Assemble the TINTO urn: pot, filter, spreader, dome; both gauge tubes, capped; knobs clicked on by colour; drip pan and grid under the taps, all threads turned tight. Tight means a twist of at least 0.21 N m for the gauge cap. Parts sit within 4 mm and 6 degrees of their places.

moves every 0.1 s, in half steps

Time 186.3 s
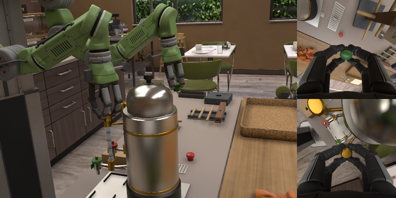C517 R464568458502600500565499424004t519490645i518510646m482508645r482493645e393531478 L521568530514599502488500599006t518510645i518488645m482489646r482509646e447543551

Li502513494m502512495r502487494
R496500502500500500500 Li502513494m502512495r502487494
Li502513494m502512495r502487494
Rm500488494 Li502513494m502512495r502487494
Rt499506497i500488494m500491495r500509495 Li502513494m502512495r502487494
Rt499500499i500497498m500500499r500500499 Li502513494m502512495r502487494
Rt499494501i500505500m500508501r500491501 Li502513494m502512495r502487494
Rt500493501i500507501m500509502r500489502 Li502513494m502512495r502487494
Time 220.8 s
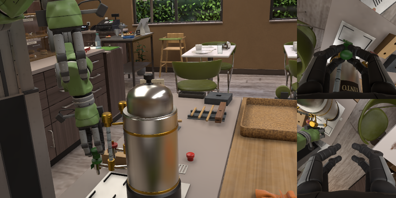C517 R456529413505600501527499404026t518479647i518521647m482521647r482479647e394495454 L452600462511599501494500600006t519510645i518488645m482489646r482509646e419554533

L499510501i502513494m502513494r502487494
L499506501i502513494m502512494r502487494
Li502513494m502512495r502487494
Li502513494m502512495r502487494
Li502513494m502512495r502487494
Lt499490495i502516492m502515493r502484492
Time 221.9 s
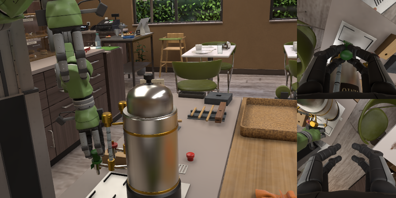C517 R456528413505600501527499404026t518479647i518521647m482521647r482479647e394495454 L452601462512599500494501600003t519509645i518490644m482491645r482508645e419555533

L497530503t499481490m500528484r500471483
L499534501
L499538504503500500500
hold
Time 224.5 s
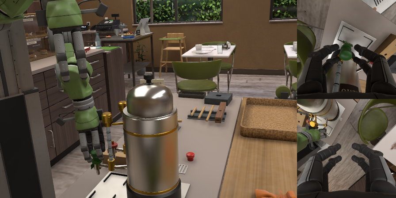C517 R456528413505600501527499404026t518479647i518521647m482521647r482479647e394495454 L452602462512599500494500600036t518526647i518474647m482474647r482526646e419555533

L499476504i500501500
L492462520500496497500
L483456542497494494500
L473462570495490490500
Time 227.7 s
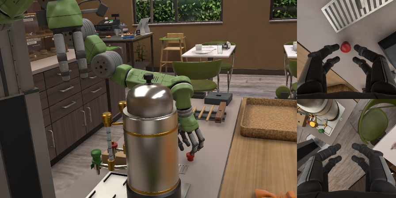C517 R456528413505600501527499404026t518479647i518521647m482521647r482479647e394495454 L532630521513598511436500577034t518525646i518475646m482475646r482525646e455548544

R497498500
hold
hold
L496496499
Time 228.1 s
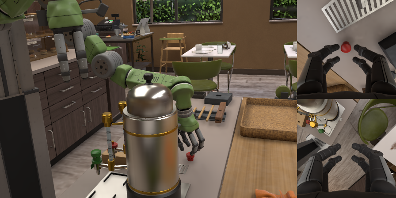C517 R456528413505600501527499404026t518479647i518521647m482521647r482479647e394495454 L532630521513598511436500577034t518525646i518475646m482475646r482525646e455548544

hold
hold
hold
L499512501
L499524501499502499500
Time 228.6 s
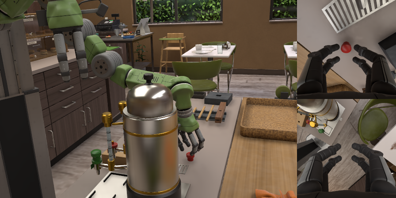C517 R456528413505600501527499404026t518479647i518521647m482521647r482479647e394495454 L532630521513598511436500577034t518525646i518475646m482475646r482525646e455548544

L497530500
L497526500
L497516500
hold
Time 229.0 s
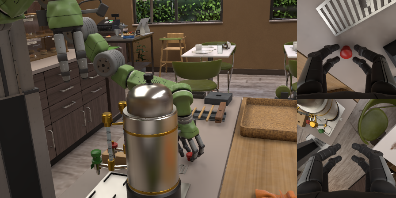C517 R456528413505600501527499404026t518479647i518521647m482521647r482479647e394495454 L532637521513599511437500577034t518525646i518475646m482475646r482525646e457547543

hold
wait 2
Lt500498500i500503500m500502500r500498500
Lt500495500i500505500m500505500r500496500
Lr500496500
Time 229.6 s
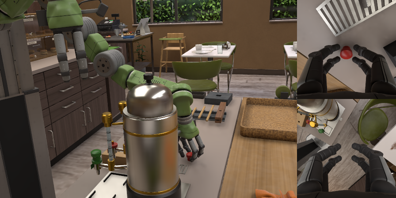C517 R456528413505600501527499404026t518479647i518521647m482521647r482479647e394495454 L532637521514599511437500577030t518523646i518477647m482477646r482523646e457547543

Lt500495500i500505500m500505500r500496500
Lt500495500i500505500m500505500r500496500
Lt500495500i500505500m500505500r500496500
Lt500495500i500505500m500505500r500496500
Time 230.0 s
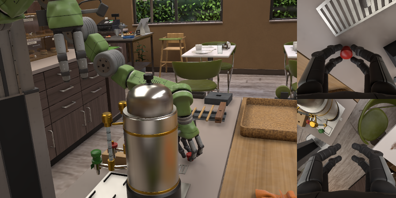C517 R456528413505600501527499404026t518479647i518521647m482521647r482479647e394495454 L532637521514598511437500577017t518516646i518483647m482483646r482518646e457547543

Lt500495500i500505500m500505500r500496500
Lt500495500i500505500m500505500r500496500
Lt500501500i500501500m500499500r500496500
Lm500499500r500496501
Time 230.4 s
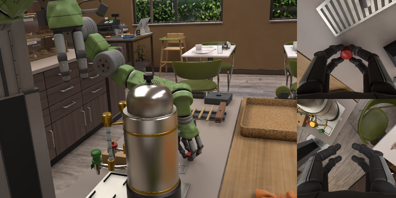C517 R456528413505600501527499404026t518479647i518521647m482521647r482479647e394495454 L532637521514599511437500577011t518513647i518486647m482486647r482515646e457547543

Lt500495498i500506498m500506498r500497499
Lt500488496i500515494m500515494r500488495
Lt500486495i500519492m500520492r500484492
L497494500
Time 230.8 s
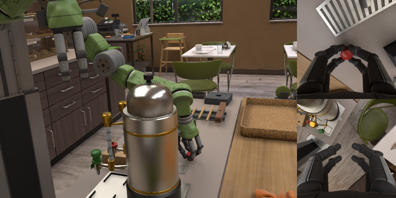C517 R456528413505600501527499404026t518479647i518521647m482521647r482479647e394495454 L532637521514599511437500577004t519510646i518490646m482489646r482512646e457547543

L497484500m500516493
L496470502
L487452499501502499500
L473438494503506497500
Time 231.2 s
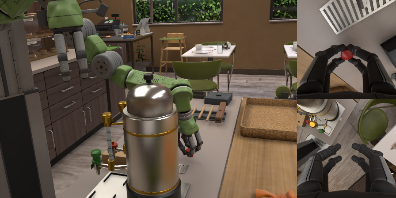C517 R456528413505600501527499404026t518479647i518521647m482521647r482479647e394495454 L531632521514598511437501578003t519509646i518490646m482489646r482512646e454549544

L443438485504514496500t499489495i500518492m500518492r500483492
L416444479504522493500t499487493i500520489m500520490r500480490
L400450476505526491500t499485493i500522488m500522489r500478489
L397452473507526493500
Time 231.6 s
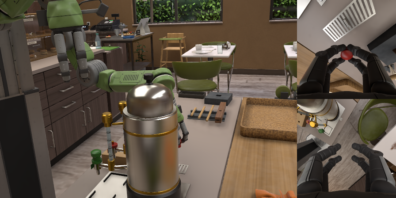C517 R456528413505600501527499404026t518479647i518521647m482521647r482479647e394495454 L519621518520597511446502584002t519509645i518491645m482490646r482512646e436558548

L397454476505526494500
L396456480505526494500
L396456486506526497500
L396454492506528500500
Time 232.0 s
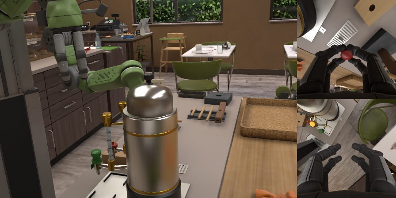C517 R456528413505600501527499404026t518479647i518521647m482521647r482479647e394495454 L495610513527596510465500594001t519508645i518491645m482490645r482512646e419562555

L398452496504528501500
L398452496503526503500
L399450489503526503500
L404448477503526503500
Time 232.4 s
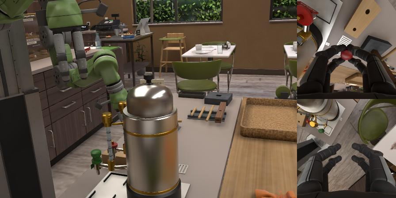C517 R456528413505600501527499404026t518479647i518521647m482521647r482479647e394495454 L474600511529596506484498599001t519508645i518491645m482490645r482512646e408561564

L417456454502530507500
L436470433500532511500
L467490418498528514500
L492506414496524516500
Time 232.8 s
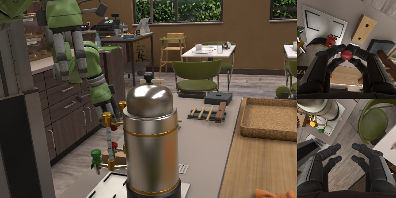C517 R456528413505600501527499404026t518479647i518521647m482521647r482479647e394495454 L461593499524597501505498600001t519508645i518491645m482490645r482512646e410559561

L503512432496518513500
L504508457498512509500
L501502482
Lt499492496i500514493m500515493r500486493
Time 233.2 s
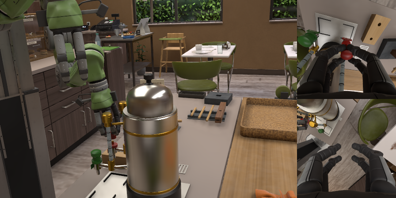C517 R456529413505600501527499404026t518479647i518521647m482521647r482479647e394495454 L462595488517598498514499599001t519508645i518491645m482490645r482512646e414559553

hold
hold
L500500500
hold
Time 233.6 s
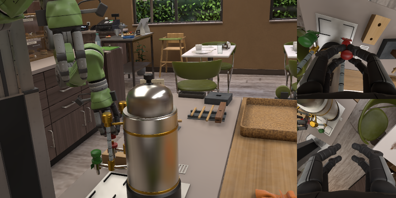C517 R456528413505600501527499404026t518479647i518521647m482521647r482479647e394495454 L462595488517598498514500599001t519509645i518491645m482490646r482512645e414559553

L500500500
L500500500
L499500501
hold
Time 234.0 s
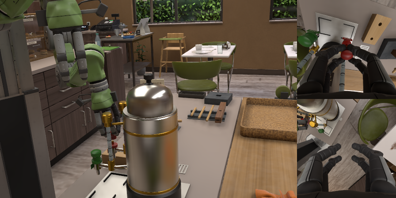C517 R456528413505600501527499404026t518479647i518521647m482521647r482479647e394495454 L462596488517598498514500599001t519509645i518491645m482490646r482512645e414559553

hold
hold
L499502499502500504500
L499506499503500508500
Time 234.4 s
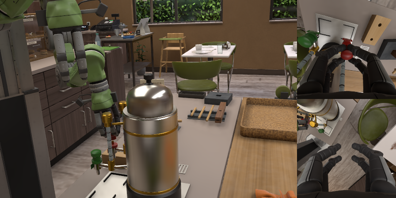C517 R456528413505600501527499404026t518479647i518521647m482521647r482479647e394495454 L462596488516599498514499599001t519509645i518491645m482490646r482512645e415559552

L497512500
L496520502502500504500
L497518500
L499514501
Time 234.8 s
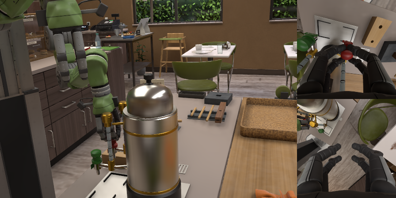C517 R456528413505600501527499404026t518479647i518521647m482521647r482479647e394495454 L462600488513599500514498599002t519509645i518491645m482490645r482513645e415559552

hold
L499502501
hold
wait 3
L497498503
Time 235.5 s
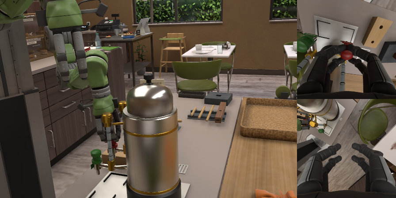C517 R456528413505600501527499404026t518479647i518521647m482521647r482479647e394495454 L462601488513599500514499599001t519509645i518491645m482490645r482512645e415559552

hold
hold
L497502503t499489494i500517491m500518491r500482492
L497506503t499487494i500520490m500521490r500479491
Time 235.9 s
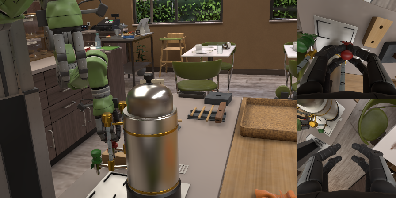C517 R456528413505600501527499404026t518479647i518521647m482521647r482479647e394495454 L462601488513599499514499599001t519508645i518491645m482490645r482512645e415559552

L497512503t499486493i500522489m500523489r500477489
L497518503t499484491i500525486m500525486r500474487
L497524503t499482490i500527484m500528484r500472485
L497530503t499481489i500528483m500529483r500470483
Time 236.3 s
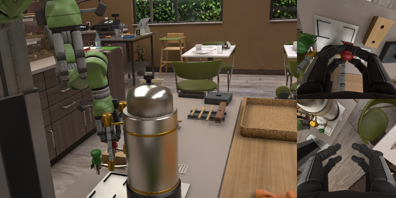C517 R456528413505600501527499404026t518479647i518521647m482521647r482479647e394495454 L462602487514599499515499599000t520507644i518493644m482493644r482511645e415560552

L497532506
L497532506
Lt498484492i500526485m500525485
Lm500522488r500473486
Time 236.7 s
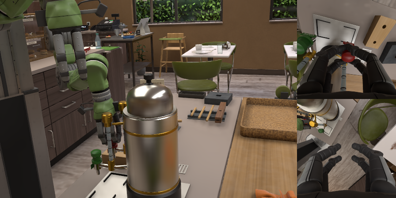C517 R456528413505600501527499404026t518479647i518521647m482521647r482479647e394495454 L462603487514599499514499599000t522503643i518494643m482498641r482509643e415560552

Lt497486492m500521488
Lt497486492i500527485
L493518510m500522488r500474485
L493520510t497485492i500527484
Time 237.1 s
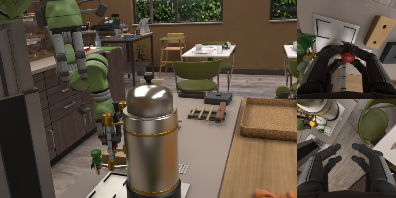C517 R456528413505600501527499404026t518479647i518521647m482521647r482479647e394495454 L462604487514599499514499599000t521503643i518494644m482497642r482508644e415560552

L493522510r500474485
L493524510
L493526510
L493528510m500523487r500474485
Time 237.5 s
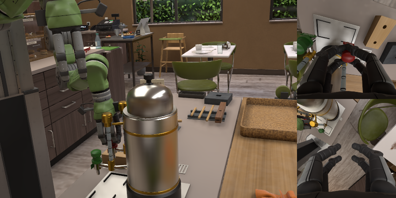C517 R456528413505600501527499404026t518479647i518521647m482521647r482479647e394495454 L462604487514599498514500599000t521503643i518494644m482497642r482508644e415560552

L493530510
hold
Lm500523486
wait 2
L493526510
L493520510
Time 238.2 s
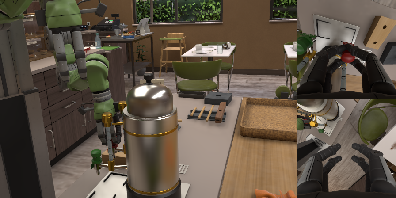C517 R456528413505600501527499404026t518479647i518521647m482521647r482479647e394495454 L462604487513599498514500599000t521503643i518494643m482497642r482507644e415560552

L493512510
L493502510
L492498509
L493494507i500528484m500524486r500474485
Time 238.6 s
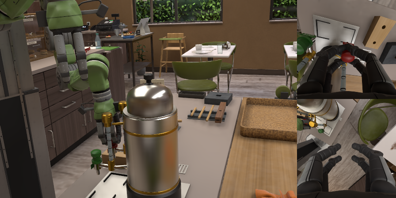C517 R456529413505600501527499404026t518479647i518521647m482521647r482479647e394495454 L462604487513599499514499599000t521503643i518494644m482497643r482507644e415560552

L493494507t497484491
L493494507m500525485r500474484
Lr500473483
Li500529483m500526484
Li500528483r500474484
Lt497491494i500519489m500517490r500482489
Lt498505500i500501498m500499499r500500498
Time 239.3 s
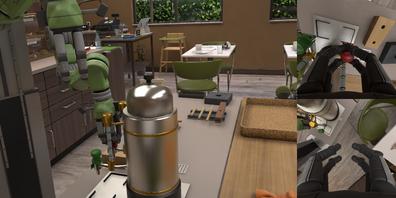C517 R456528413505600501527499404026t518479647i518521647m482521647r482479647e394495454 L462603487513599500514499599000t521503644i518494645m482496644r482506645e415560552

Lt498516503i500487502m500485503r500513502
Lt498518503i500486502m500483503r500515502
Lt498515502i500486502m500483502r500516502
Lt499505501i500493501m500491501r500508501
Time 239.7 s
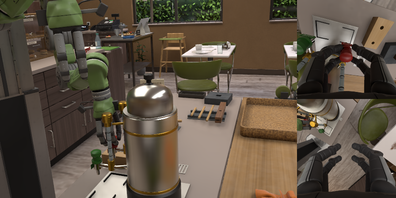C517 R456528413505600501527499404026t518479647i518521647m482521647r482479647e394495454 L461603488513599499514499599024t519522646i518481646m482480646r482520647e415560553

Lt499500500i500498500m500498500r500501500
L501498499t500498500m500502500
L500488500
L499476504
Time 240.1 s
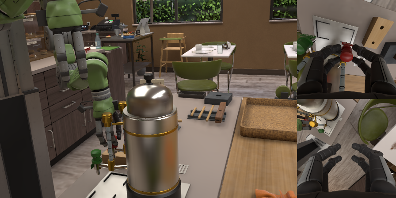C517 R456528413505600501527499404026t518479647i518521647m482521647r482479647e394495454 L462602488513599500514499599027t518522647i518479646m482478647r482522647e415560552

L494462519498492496500
L492456539495482490500
L490462564494468483500
L495476582494458480500
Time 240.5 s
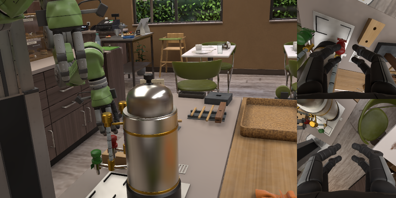C517 R456528413505600501527499404026t518479647i518521647m482521647r482479647e394495454 L461594495519598498502501600026t519521647i518479646m482479647r482522647e411559559

L519502580494450483500
L547528565494446492500
L568546547494448497500
L576556535494450497500
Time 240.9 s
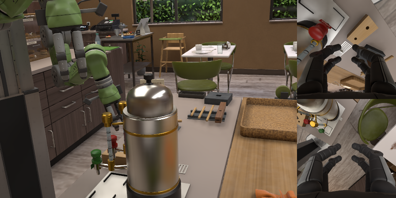C517 R456528413505600501527499404026t518479647i518521647m482521647r482479647e394495454 L469598509526597502466507594026t519521647i518479646m482479647r482522647e407562565

L578562531494450497500
L576564529494450500500
L577564522496450502500
L578564515497450503500
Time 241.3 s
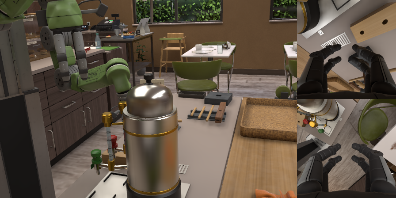C517 R456528413505600501527499404026t518479647i518521647m482521647r482479647e394495454 L484610515524597507438510578026t519521647i518479646m482479647r482522647e413563560

L578566504499450507500
L578566495500452511500
L573560491500456511500
L563552490499462510500
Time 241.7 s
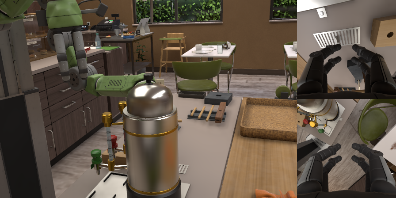C517 R456528413505600501527499404026t518479647i518521647m482521647r482479647e394495454 L502626515512598515412504548026t519521647i518479646m482479647r482522647e430561549

L544536491499474507500
L525520496500484503500
L510506498500492500500
hold
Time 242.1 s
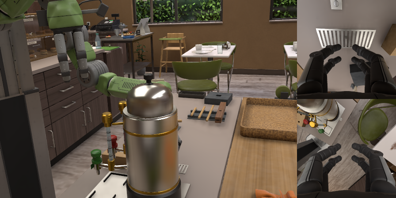C517 R456528413505600501527499404026t518479647i518521647m482521647r482479647e394495454 L509631514506598517406500535026t519521647i518479646m482479647r482522647e440557544

hold
hold
hold
hold
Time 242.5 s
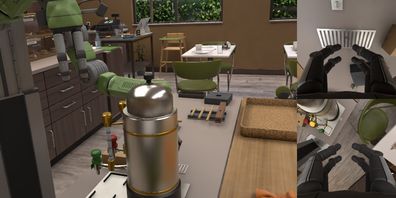C517 R456528413505600501527499404026t518479647i518521647m482521647r482479647e394495454 L509631514506598516406500535026t519521647i518479646m482479647r482522647e440557544

L497498500
hold
hold
L497498500
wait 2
